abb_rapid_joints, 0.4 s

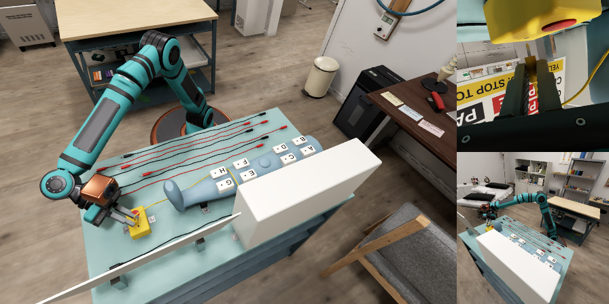R joints 69 22 89 66 87 -112, 527 -646 929, 81 42 -40, -46 89 0, 10. Base. Camera 899 -668 1651, -40 47 -79, 69 72 7
MoveAbsJ [68.9,21.5,89.3,65.6,87.0,-112.0], vmax, fine, tool0;
g_MoveTo 10.5;
Set_base [0.0,0.0,0.0];

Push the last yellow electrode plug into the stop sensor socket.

MoveAbsJ [69.0,21.9,90.0,65.6,86.6,-113.0], vmax, fine, tool0;
g_MoveTo 0.1;
